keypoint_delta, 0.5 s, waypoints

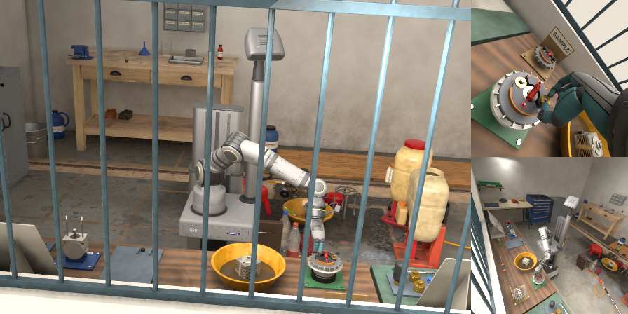R 318 904 1526, 0 100 0, -7 0 -100, 8, tips 15 25 90, 15 52 92, 5 38 54. Base. Camera 1796, 2 35 94, 100 -5 0

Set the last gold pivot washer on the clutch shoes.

R498503500499499493500499508t500504498i501497499m500500500 B500500500
